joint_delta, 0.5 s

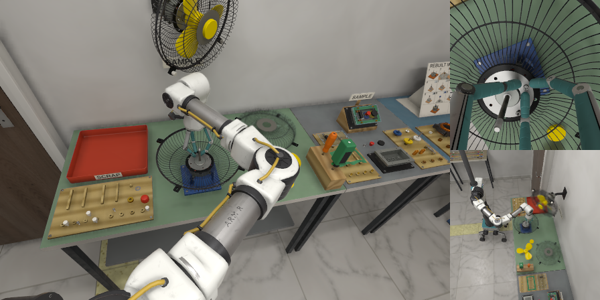R joints 85 47 -82 91 85 -93 85, 645 -298 922, 0 0 -100, 74 -67 0, 14, tips 0 -13 199, 13 7 199, -11 7 199. Torso joints 348. Base. Camera 9 -314 1601, 69 -10 -72, -9 -99 6

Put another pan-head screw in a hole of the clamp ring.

R512501505502508487502503t500499500i500500500m498501500 B500500500
